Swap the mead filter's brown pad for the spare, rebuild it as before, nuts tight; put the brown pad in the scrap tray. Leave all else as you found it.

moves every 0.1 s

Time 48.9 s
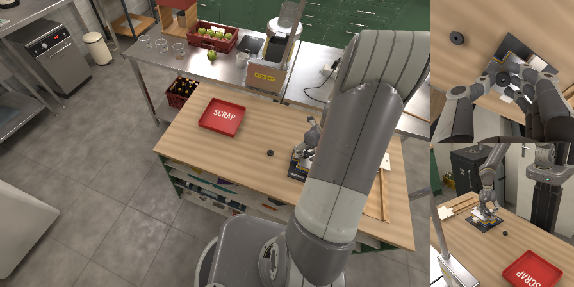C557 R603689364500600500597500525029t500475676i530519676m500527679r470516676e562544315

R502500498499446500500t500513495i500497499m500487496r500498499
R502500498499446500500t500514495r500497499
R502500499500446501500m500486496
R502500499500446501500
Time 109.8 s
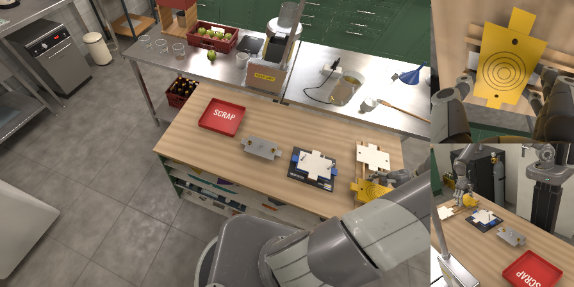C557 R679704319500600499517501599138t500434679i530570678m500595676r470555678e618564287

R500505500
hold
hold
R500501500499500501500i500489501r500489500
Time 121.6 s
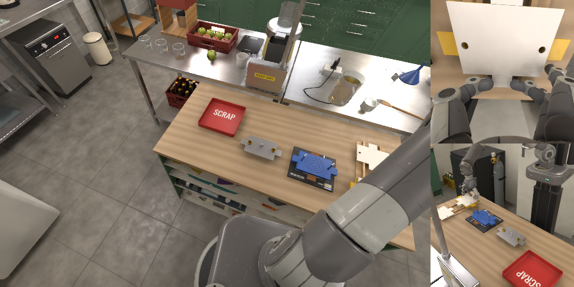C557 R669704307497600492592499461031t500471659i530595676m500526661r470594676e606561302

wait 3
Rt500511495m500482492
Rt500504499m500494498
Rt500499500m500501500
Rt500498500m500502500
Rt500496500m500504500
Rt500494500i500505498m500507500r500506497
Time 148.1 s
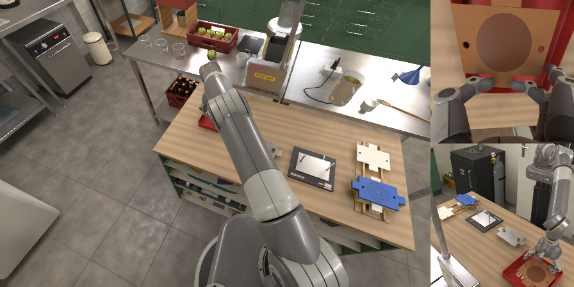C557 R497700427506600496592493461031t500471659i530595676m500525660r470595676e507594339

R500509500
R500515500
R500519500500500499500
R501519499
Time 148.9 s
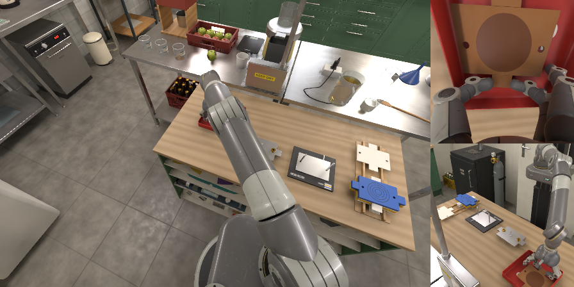C557 R497711427507600496592492461031t500471659i530595676m500526661r470595676e507603341

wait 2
Rt500511495m500483492
Rt500504499m500494498
Rt500499500m500501500
Rt500498500m500502500
Rt500496500m500504500
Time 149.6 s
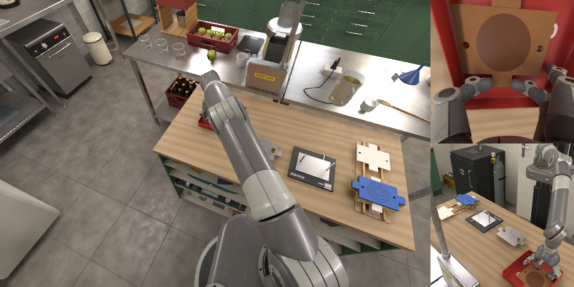C557 R497711427507600496592492461032t500471659i530595676m500526661r470595676e507603341

Rt500495500m500505500
Rt500492500i500511494m500508500r500511494
Rt500494500i500517491r500514493
Rt500496500i500524486r500522487
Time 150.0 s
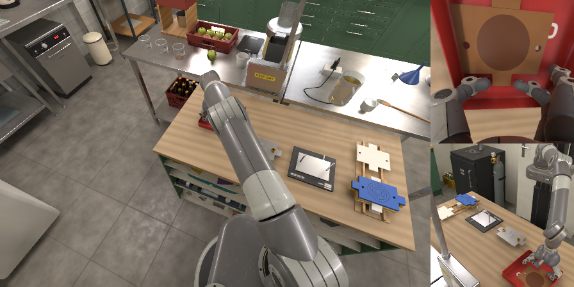C557 R497711427507600496592492461046t500464659i530604671m500533661r470603672e507603341

Rt500499500i500515490r500519487
Ri500512491r500514489
Rr500508493
R500499500i500508493
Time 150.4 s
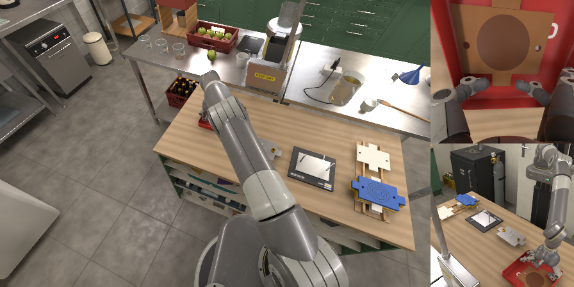C557 R497711427507600496592492461049t500463659i530621661m500535661r470622659e507602341

R500496500i500504496r500502498
R501492500i500502498
R501483499i500502498r500501499
R500474499i500501499
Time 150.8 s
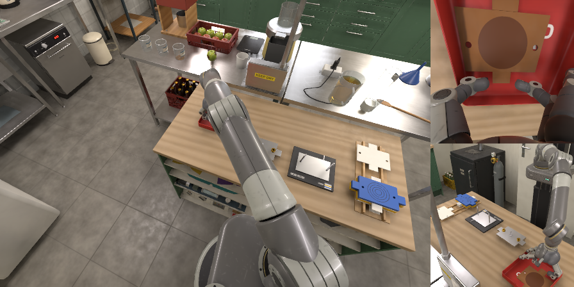C557 R497708427507600496592492461049t500463659i530624657m500535661r470624657e507599340

R499466500
R501464500
R504464499
R508465497
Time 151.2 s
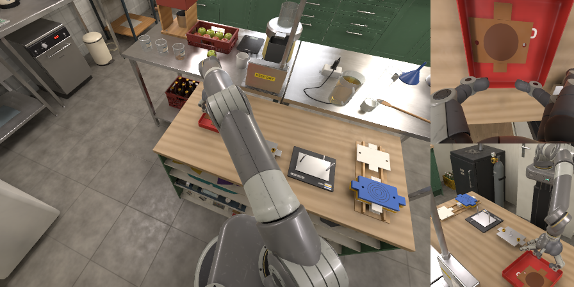C557 R497692427507600496592492461049t500463659i530625657m500535661r470624657e507589338

R514468494
R523473491
R536481487
R546489483500500501500e521466492
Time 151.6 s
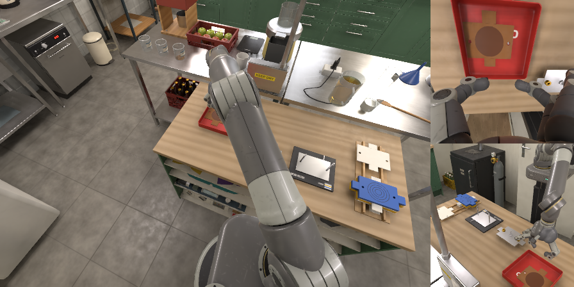C557 R505681424507600497592493461049t500463659i530625657m500535661r470624657e511575334

R554495480
R559498477
R560500476
R560500477500500500500
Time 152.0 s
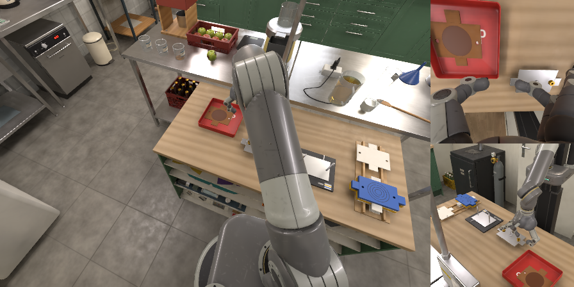C557 R533679413505600497592494462049t500463659i530625657m500535661r470624657e522562330

R561499478
R561499477
R560500477500500500500
R560500477500500501500
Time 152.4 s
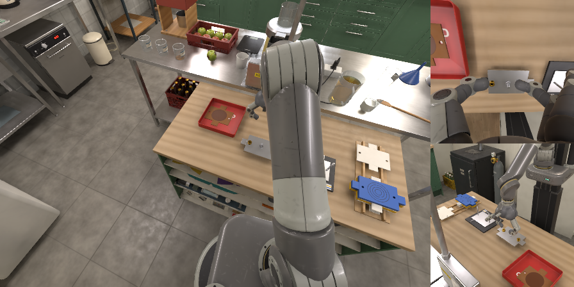C557 R560679403505600498592495462049t500463659i530625657m500535661r470624657e534554327

R561500477
R561499477
R560500477
R559500477500500500500
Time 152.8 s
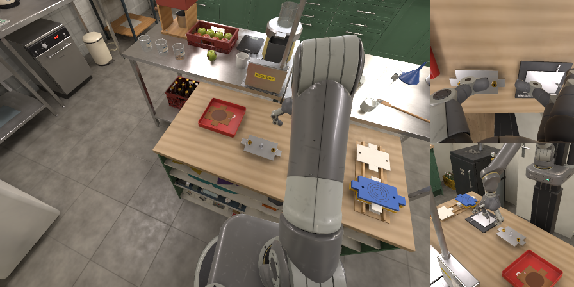C557 R584679394504600498592496462049t500463659i530625657m500535661r470624657e548551325

R560500477
R561499477500500501500
R560499477
R560500477
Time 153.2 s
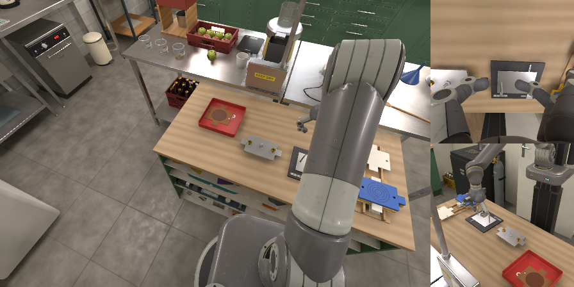C557 R611679384502600498592497462049t500463659i530625657m500535661r470624657e562551322

R560500477501501500500
R560500477
R560500477500500500500
R560500477
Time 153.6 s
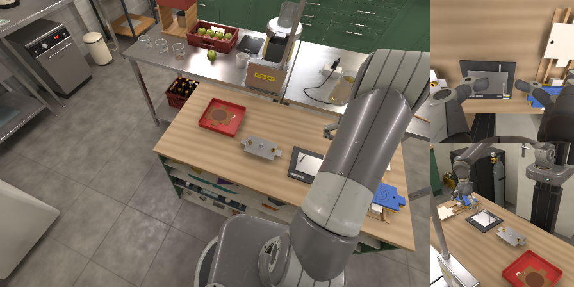C557 R641679373502600498592498462049t500463659i530625657m500535661r470624657e578555320

R559500477501500500500
R560500477
R558500478500500500500
R554502479500500501500
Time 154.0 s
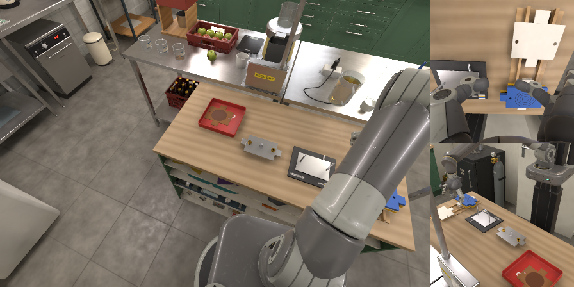C557 R668679363501600499592499462049t500463659i530625657m500535661r470624657e593563317

R548508482
R540515485
R530525489
R522533492
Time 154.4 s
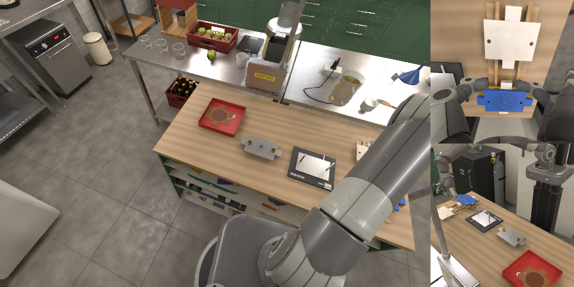C557 R686686356500600499592500462049t500463659i530625657m500535661r470624657e607576314

R513535495
R506532497501500499500
R502523499
R500514500
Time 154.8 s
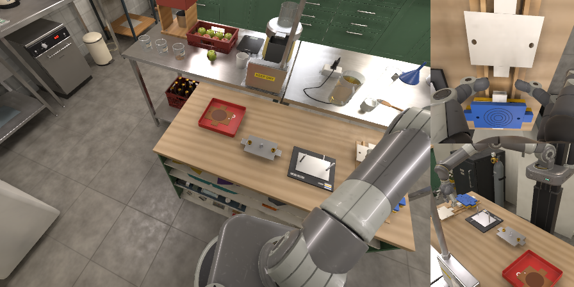C557 R690699354500600499592500462049t500463659i530625657m500535661r470624657e612585314

R500506501
hold
hold
R499500500
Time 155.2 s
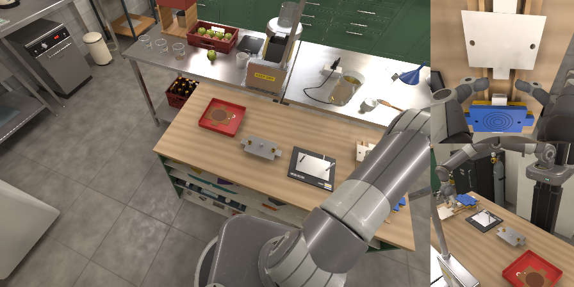C557 R690701354500600500592499462049t500463659i530625657m500535661r470624657e612586315

hold
hold
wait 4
R500505500
R501510501
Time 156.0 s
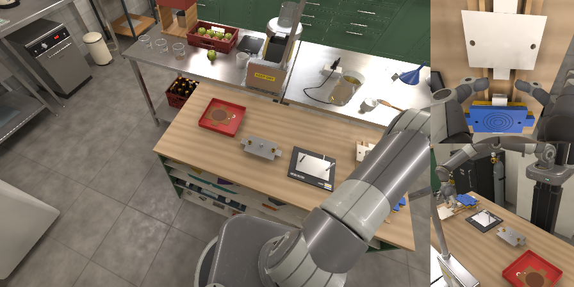C557 R690701355501600500592499462049t500463659i530625657m500535661r470624657e612586315

R501514501500501501500
R500515500
R499513500
R500509500
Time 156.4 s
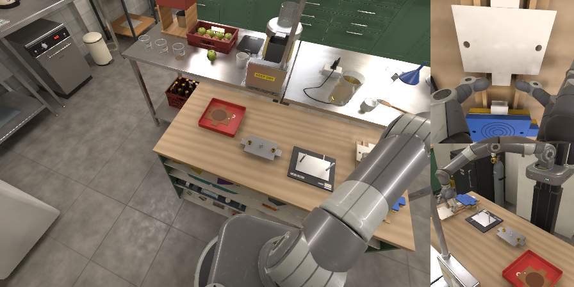C557 R690707355499600499592500461049t500463659i530625657m500535661r470624657e613591315

R500504500
R500501500
hold
hold
Rt500508499m500492499
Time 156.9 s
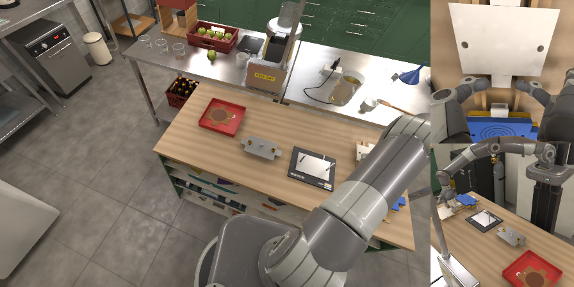C557 R690709355500600500592500461049t500463659i530625657m500535661r470624657e614592315

Rt500512499m500488499
hold
Rt500505500m500495500
Rt500501498i500499501m500495498r500500501
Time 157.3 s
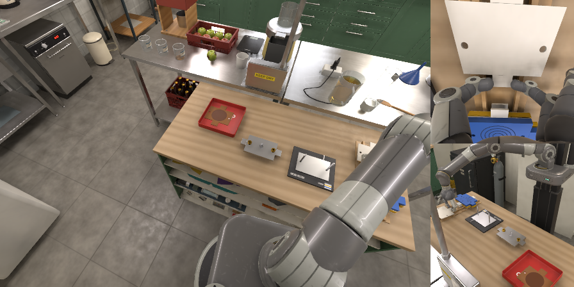C557 R690709355500600500592500461032t500471659i530625657m500527660r470624657e614592315

Rt500501498i500496503m500494497r500498502
Rt500503498i500494505m500493497r500495504
Rt500505498i500493506m500493497r500493506
Ri500495504m500492497r500494505
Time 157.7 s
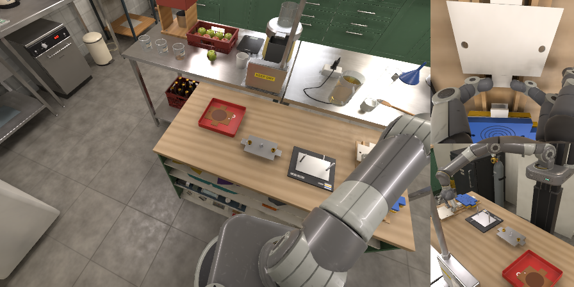C557 R690709355500600500592500461032t500470658i530619661m500526660r470620660e614592315

Rt500506498i500495504m500491497r500495504
Rt500507497i500496503r500495504
R500498500i500496503m500489496r500496503
R500496500
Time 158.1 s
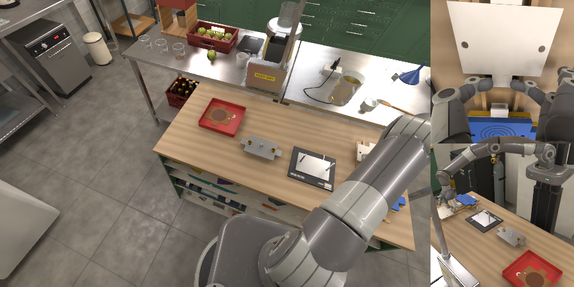C557 R690709355500600500592500461032t500471658i530614665m500526660r470614665e614592315

R500492500t500508497i500497502m500487495r500497502
R500489500
R500483500t500510496i500497502m500486494r500497502
R499477500m500485493r500497502
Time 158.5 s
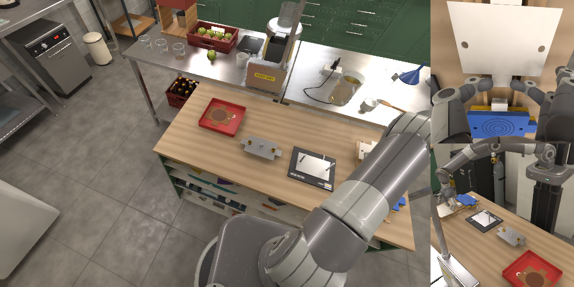C557 R690704355500600500592500461031t500471659i530611667m500525660r470612667e613588315

R499471500t500511495i500497502m500484493r500497502
R500469500
R498468500t500512495i500497502m500482492r500497502
R493470499t500512494i500496502m500482491r500496502
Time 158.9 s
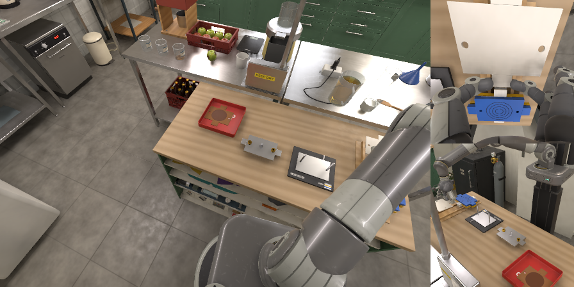C557 R690692355500600500592500461031t500471659i530609669m500525660r470609669e610580314

R486473497t500513494i500496502m500481491r500496502
R478476496i500496502m500480490r500496502
R467482495t500514493i500497502r500497502
R457490493i500496502m500479489r500496502
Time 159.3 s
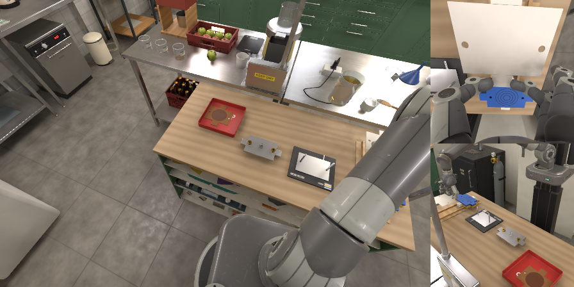C557 R682681354500600500592500461031t500471659i530604671m500525661r470604671e601566312

R451495492t500515493i500496502m500478489r500496502
R449498492t500515492i500496502m500477488r500496502e472467493
R449500492i500496502r500496502
R449500492t500516492i500496502r500496502
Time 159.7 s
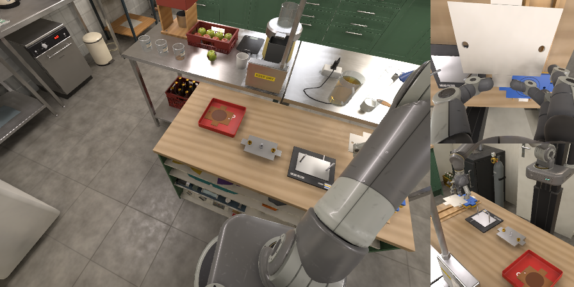C557 R657679349500600500592500461031t500471659i530599674m500525661r470599674e588551310

R449500492
R449499492t500515492i500497501r500497501
R450500492
R450500492
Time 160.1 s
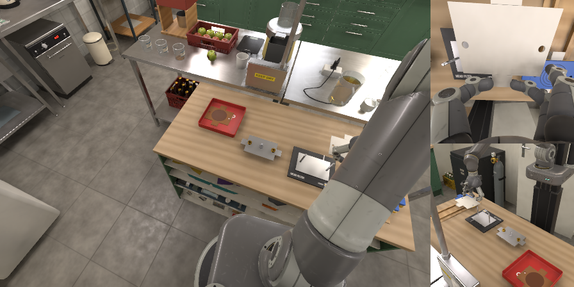C557 R635679346500600500592500461031t500471659i530595676m500525661r470595676e576541306

R451503492i500499501r500499501
R454507493
R464512495
R477515497
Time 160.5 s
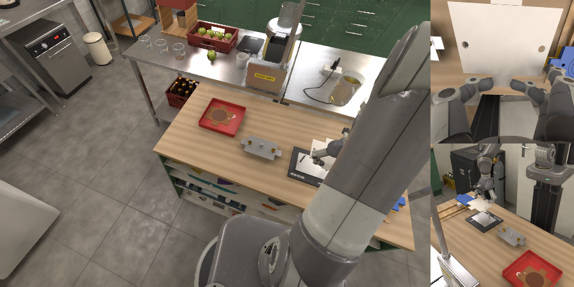C557 R615682343500600500592500461031t500471659i530595676m500525661r470595676e567536304

R488516498
R496514499
R499509499
hold
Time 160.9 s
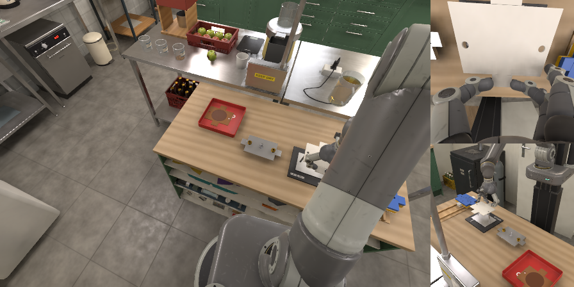C557 R612688342500600499592500461031t500471659i530594676m500525661r470594676e567539306

R500500500
R500500500500499500500
hold
hold
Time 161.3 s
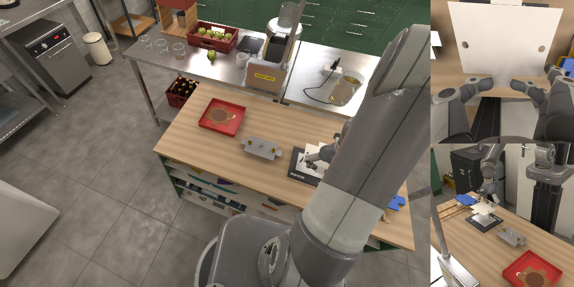C557 R612688342500600499592500462031t500471659i530594676m500525661r470594676e568539306

R500499500
hold
hold
R500503501498500501500
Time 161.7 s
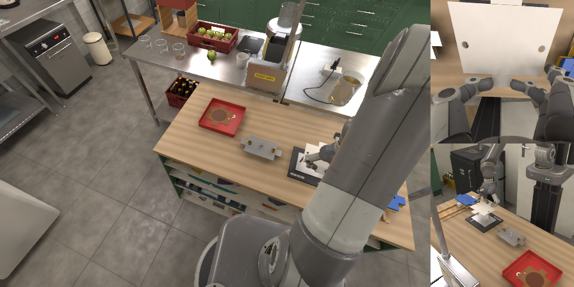C557 R612688342499600499592500462031t500471659i530594676m500525661r470594676e568539306

R499506501496500502500
R499507502
R500506501499500501500
R500504499
